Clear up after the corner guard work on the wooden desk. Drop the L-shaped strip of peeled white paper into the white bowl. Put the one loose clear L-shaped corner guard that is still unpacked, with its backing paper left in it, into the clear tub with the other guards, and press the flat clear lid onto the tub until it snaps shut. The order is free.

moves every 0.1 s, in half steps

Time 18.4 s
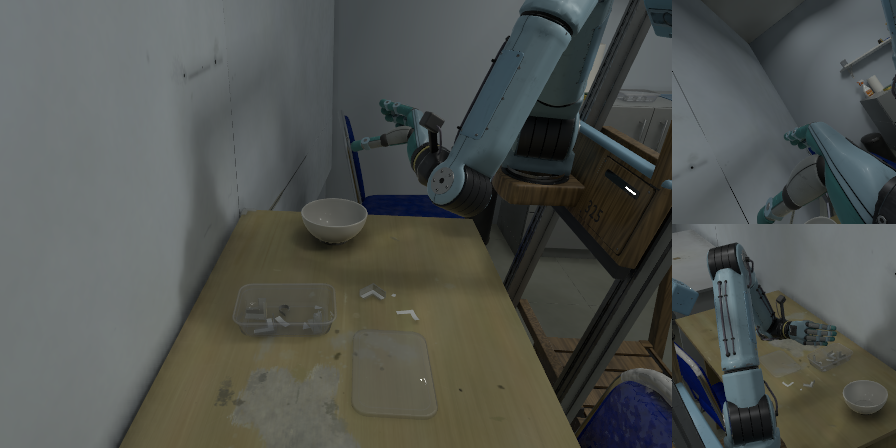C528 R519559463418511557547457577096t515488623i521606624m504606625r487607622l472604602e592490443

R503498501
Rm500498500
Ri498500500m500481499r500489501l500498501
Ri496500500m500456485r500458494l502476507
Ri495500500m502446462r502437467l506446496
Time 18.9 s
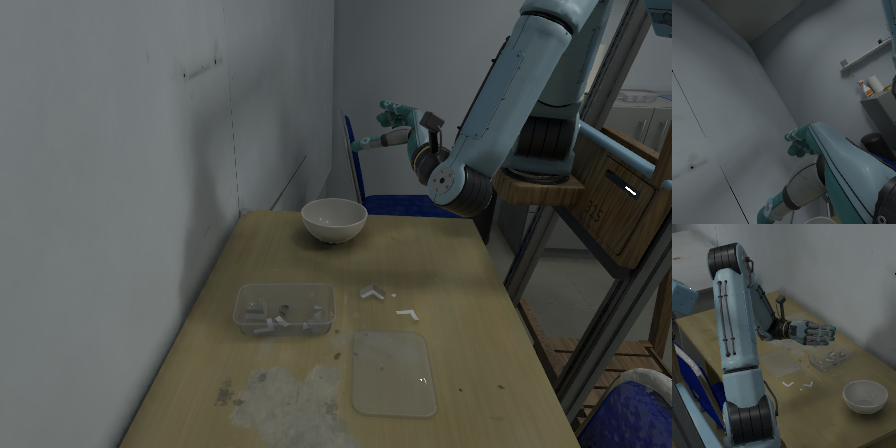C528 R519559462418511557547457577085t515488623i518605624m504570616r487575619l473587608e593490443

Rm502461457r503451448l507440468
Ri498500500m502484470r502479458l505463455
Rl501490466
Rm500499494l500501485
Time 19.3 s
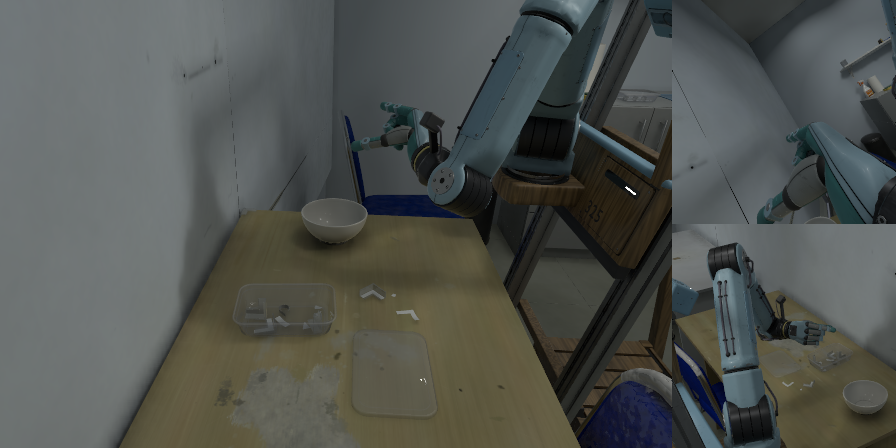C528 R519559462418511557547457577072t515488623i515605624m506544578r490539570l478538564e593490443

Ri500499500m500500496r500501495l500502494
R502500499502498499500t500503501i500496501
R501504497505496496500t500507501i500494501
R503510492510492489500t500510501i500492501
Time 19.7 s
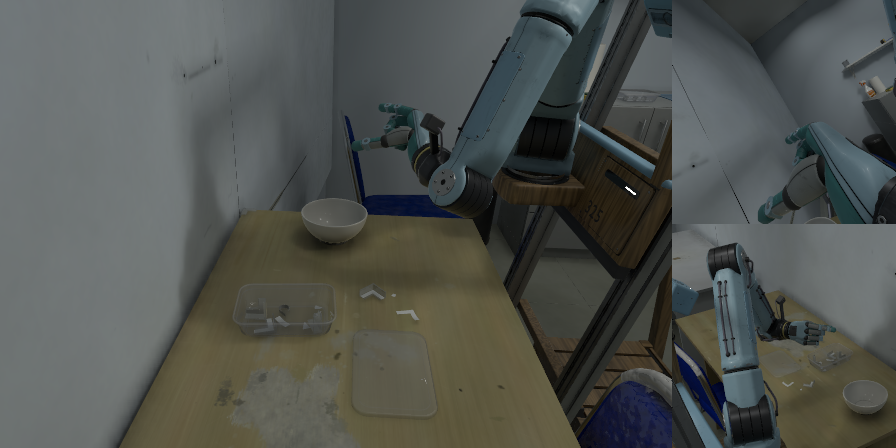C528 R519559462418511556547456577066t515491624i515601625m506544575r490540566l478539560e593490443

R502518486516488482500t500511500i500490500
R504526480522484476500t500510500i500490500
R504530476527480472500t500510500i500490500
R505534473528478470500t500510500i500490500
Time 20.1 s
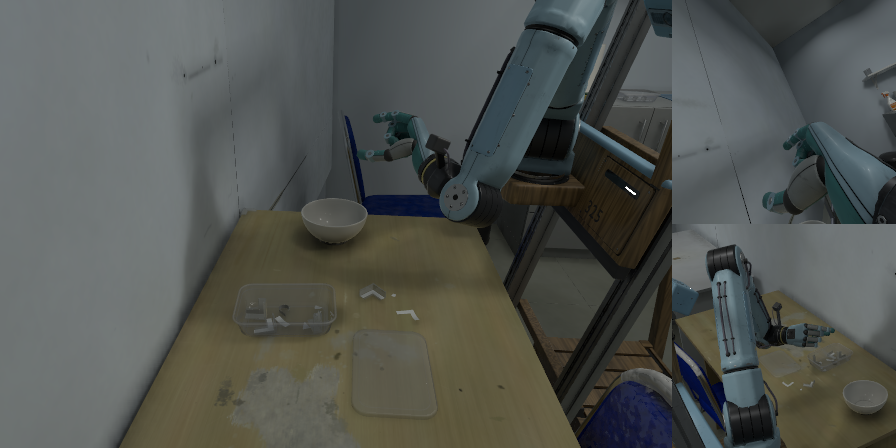C528 R519564459415515550533441574044t515506624i515586625m506544575r490540566l478539560e593492440

R504534471529476467500t500511500i500489500
R504534471531476466500t500511500i500489500
R504534471531476466500t500510500i500489500
R507534472531476468500t500509500i500490500
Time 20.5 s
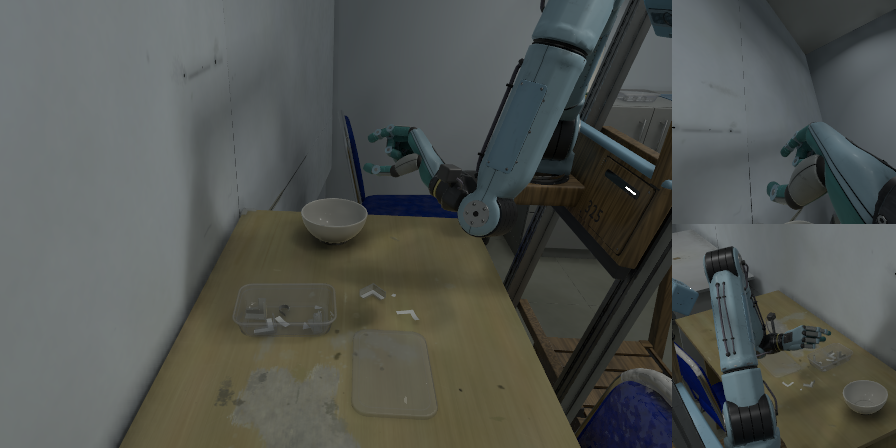C528 R520569454413522543514427567026t515518624i516574625m506544575r490540566l478539560e594494438

R507534472531476468500t500509500i500496500
R507534472531476466500t500508500i500496500
R505534473531476466500t500503500i500496500
R505534473531476466500i500499500
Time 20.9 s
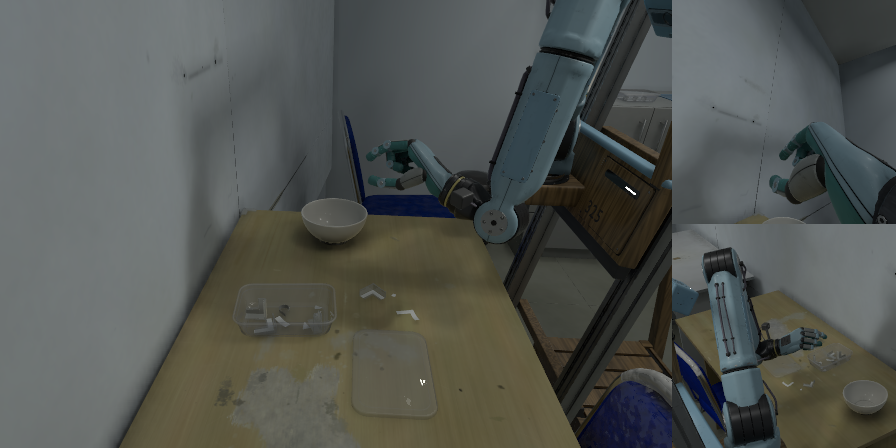C528 R520576449412533535489415551013t515527624i516567625m506544574r490540566l478539560e595494437

R507534472531476466500t501509498i501491498m500500498r500500498l501500499
R506534475531476466500t500501500i499499500m500499500r500499500l500499500
R506534475531476466500t500504499i500496499m500500499r500500499
R506536475531476466500t500510497i501490497m500500497r500501498l500500498
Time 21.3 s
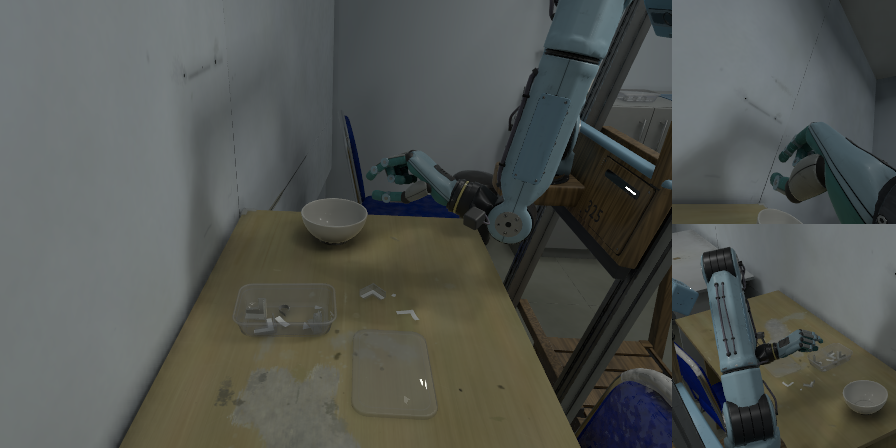C528 R521581445415542531470412536008t516530624i516563625m506543574r490540566l478539560e596494437

R506534475531476468500t499498501i499502501m500500501r500500501l501500500
R507534477531476468500m500500502
R508534479531476466500l500500501
R508534479531476466500t500497500
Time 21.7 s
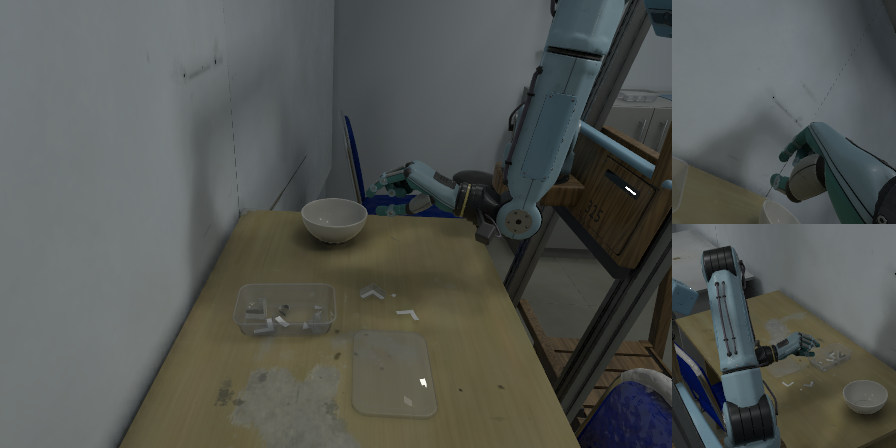C528 R522588441420553529448415513010t515529625i515565626m506543574r490540566l479539559e596493439

R508536479529476467500
R506536480529476467500
R507536481531476466500
R505534482531476466500
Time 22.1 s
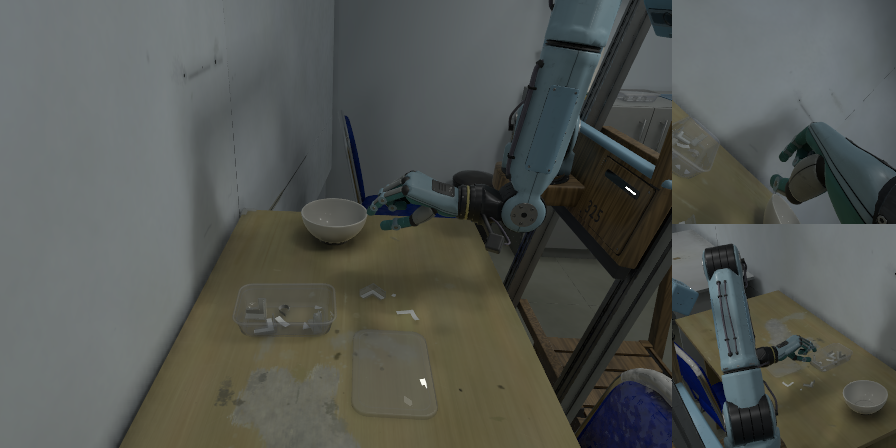C528 R523595437427562528433426492011t515528624i515565626m506544574r490540566l478539559e596490441

R507536481531474466500
R507536481531474466500
R508536483531474466500
R508536483531476466500
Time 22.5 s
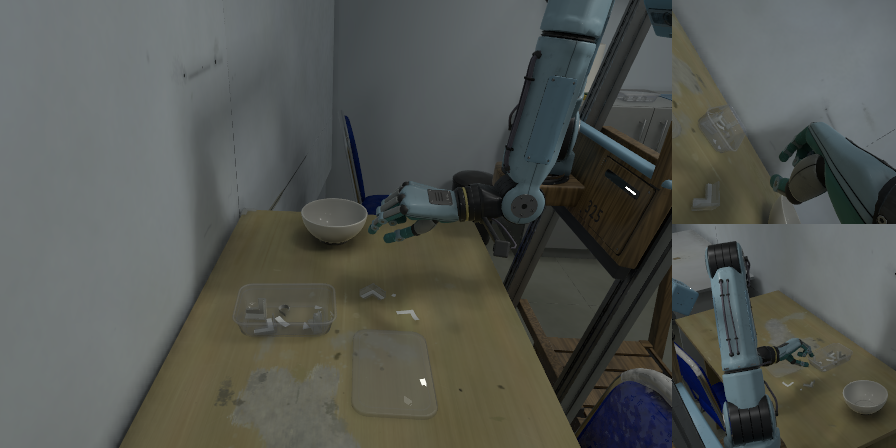C528 R524601435435570531424442470011t515528624i515565626m506544574r490540566l478539559e595488445

R507536486531476466500
R507538486529476467500
R507538486529476467500
R508540488531476466500
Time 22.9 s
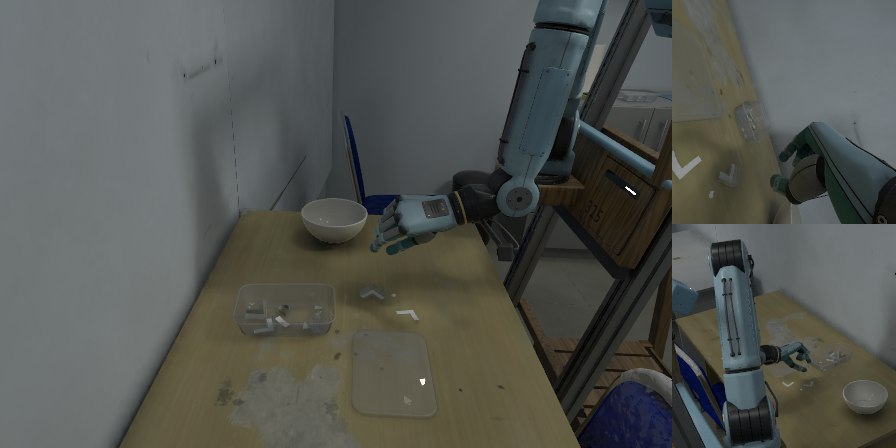C528 R526608432445575535420463453011t515528624i515565626m506544574r490540566l478539559e594486448

R508538488531476466500
R507538490529476467500e495496509
R507534490526478470500e495498504
R506528493521482475500
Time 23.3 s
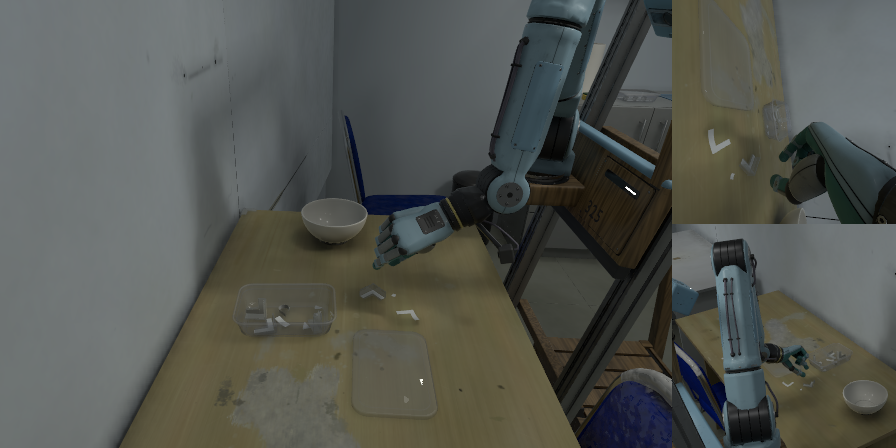C528 R527614431453578541423486438011t515528624i515565626m506544574r490540566l478539559e593485450

R505522496518486481500
R503514497511492486500
hold
hold
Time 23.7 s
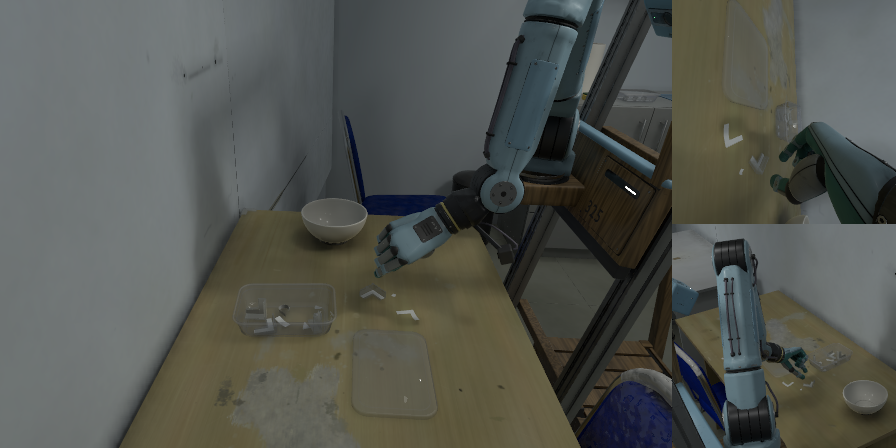C528 R527616430457579544425496434011t515528624i515565626m506544574r490540566l478539559e592485450

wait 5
R503496503
hold
hold
hold
R500500500
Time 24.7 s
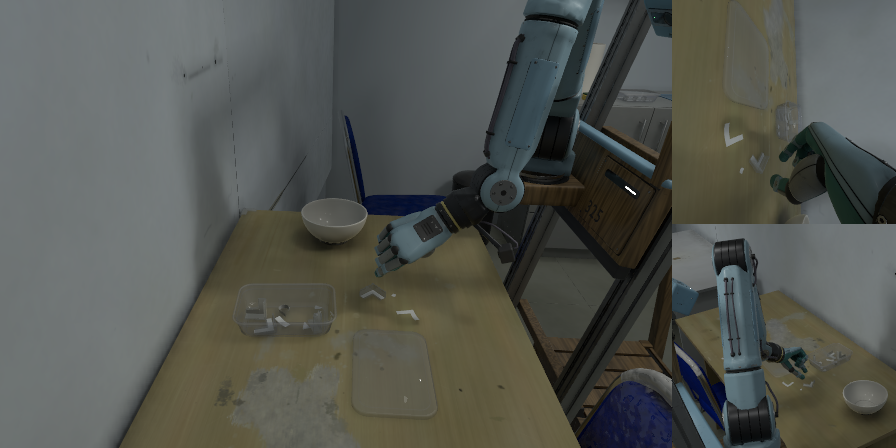C528 R528616431457579544425496434011t515528624i515565626m506544574r490540566l478539559e592485450

R499508503
R497518503500498500500
R496534506
R494544507501496502500
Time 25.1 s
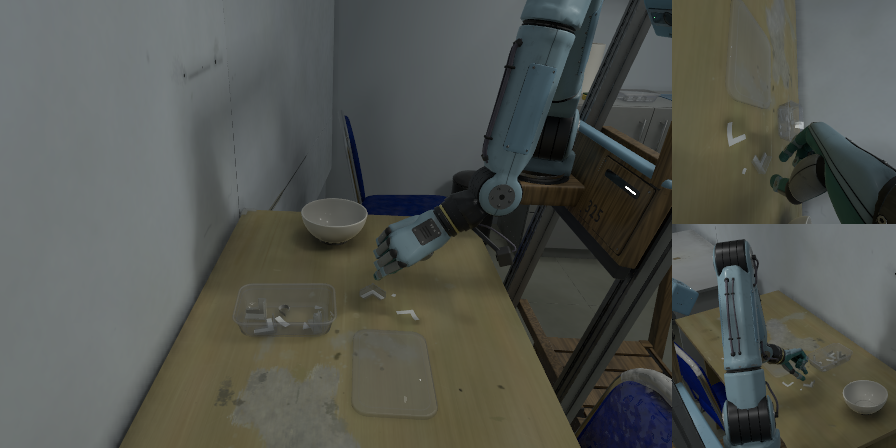C528 R527619431457579544425496434011t515528624i515565626m506544574r490540566l478539559e590487449

R494548507
R494544507
R495532504
R497522503
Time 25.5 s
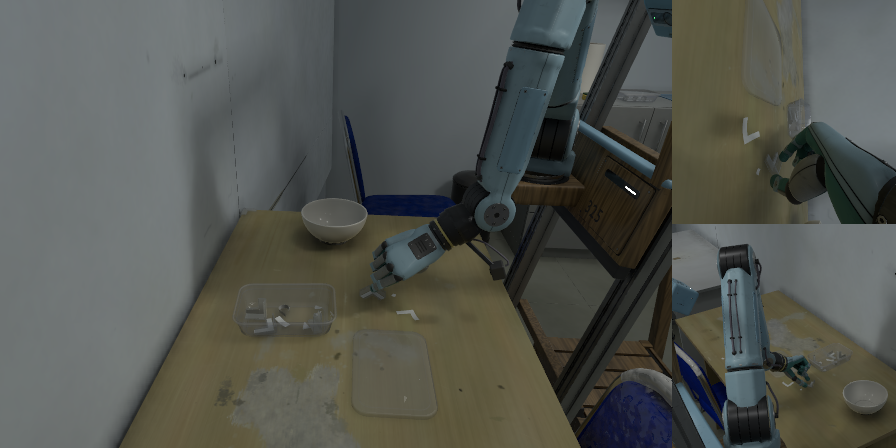C528 R526626432456578544426496433011t515528624i515565626m506544574r490540566l478539559e586492443

R499512503
R501506502
hold
Rt500502500i500497499
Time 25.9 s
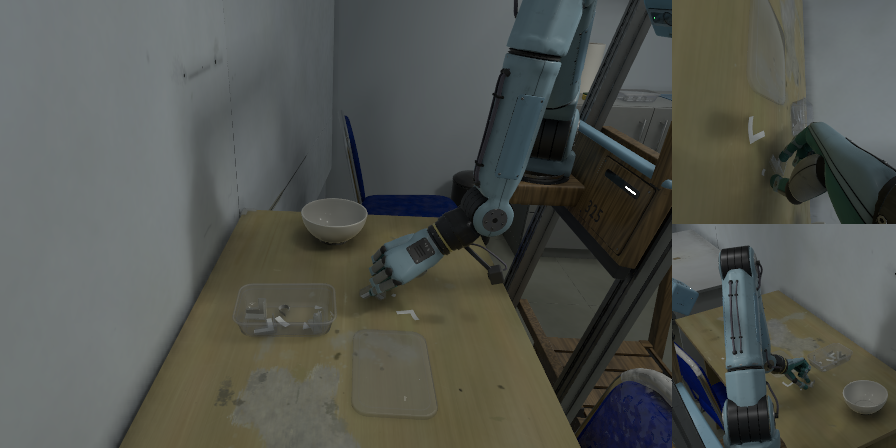C528 R526628432456578544426496433011t515528624i515565626m506544574r490540566l478539559e585494442

Rt501505500i501494500
Rt500505500
Rt500504500i500495500
Rt500504500i501494500
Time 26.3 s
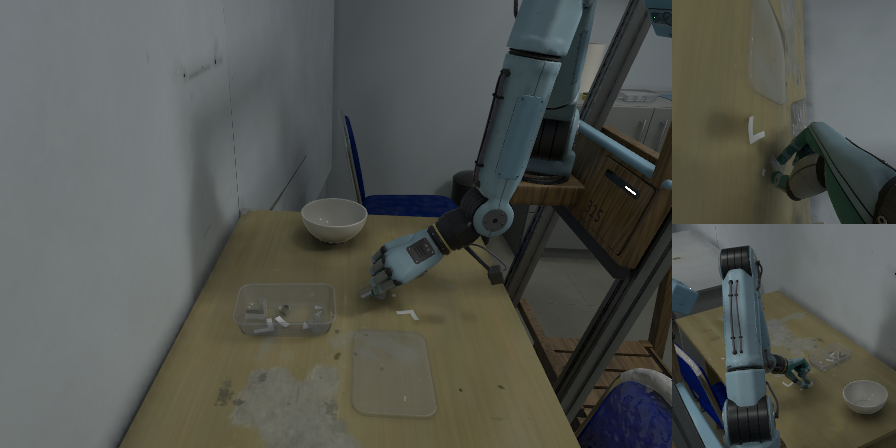C528 R526628432456578544426496433003t515533624i516559626m506544574r490540566l478539559e585494442

Ri501494500
Rt500504500i501494500
Rt500504500i500495499
Rt500504500
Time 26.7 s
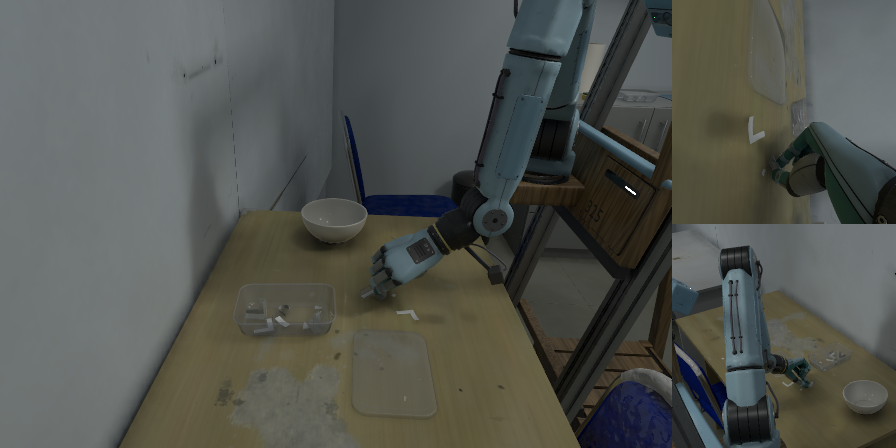C528 R526628432456578544426496433000t515537624i517553626m506544574r490540566l478539559e585494442

R501492502t500502499i500496499
R501482502t500506498i501492498m500500498r500501498l501500499
R501460502t501510496i502487495m500500497r500500497l501500497
R503442501t501511496m500500497r500500497
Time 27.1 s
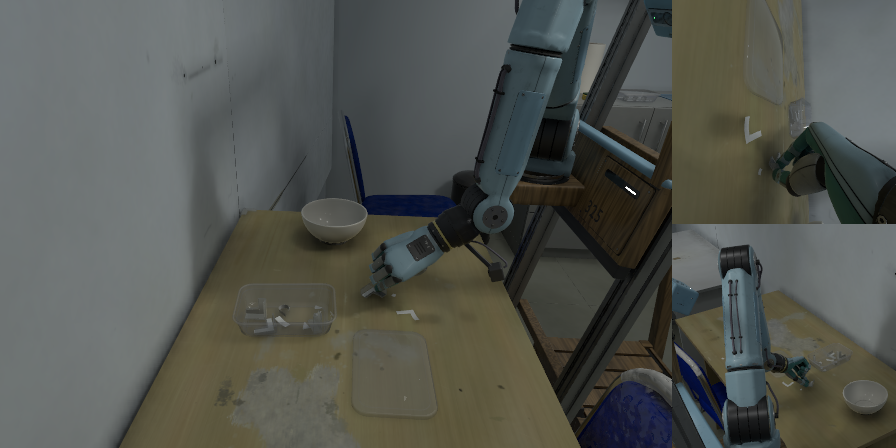C528 R526626432456578544426496433000t515538624i517551625m506544573r490540565l479539558e586492444

R503434501t501512496i502488496m500500497r500500497l501500497
R502438499m500500497r500500497
R502456499m500500497r500500497l501501498
Rt502511496m500500497r500500497l500500498
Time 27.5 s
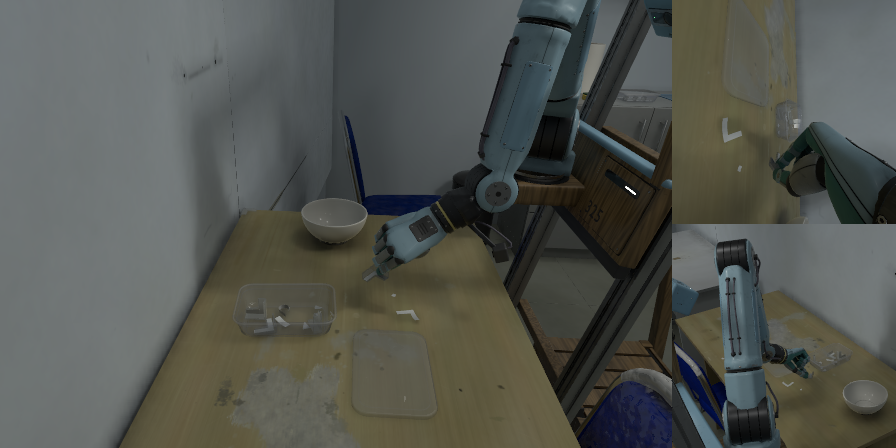C528 R526616432456578543426496433000t515538624i517551625m506544569r490540561l479539555e591485451

hold
Rm500500497r500501497l500500498
hold
Rt502512496i502489496m500500497
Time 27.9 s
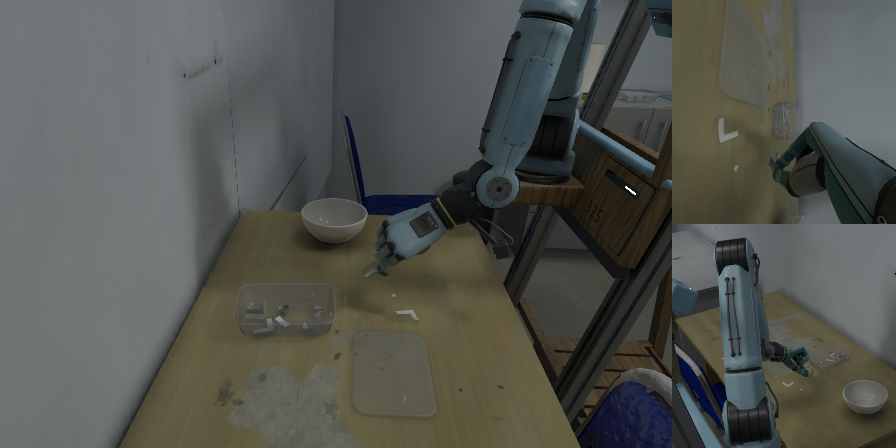C528 R526615432456578544426496433000t515538624i517551625m506544565r490541558l479540552e591484452

R500498500m500501498r499501499l500501499
R492490497500498500500
R481482491500496500500
R459470484500492500500m500501499r500501499l500501499
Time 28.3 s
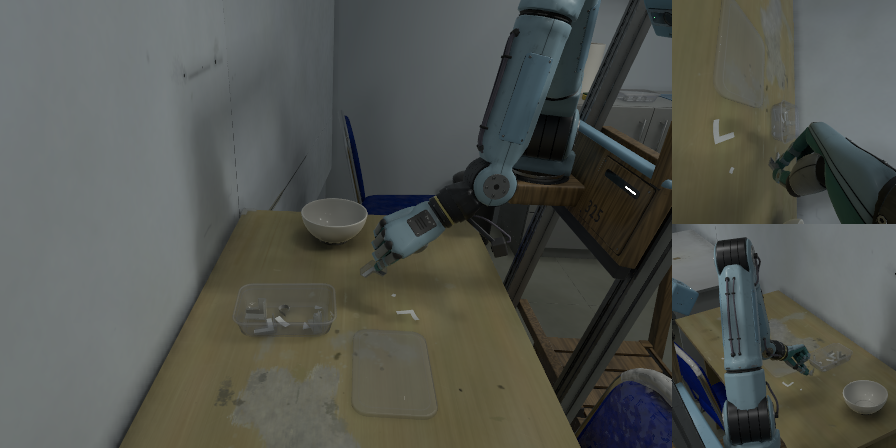C528 R524614431455578543427496432000t515538624i517551625m506545563r490541557l478541552e591484453

R437462474500488500500
R414460463500484500500
R398464455500480500500
R387476451500478500500
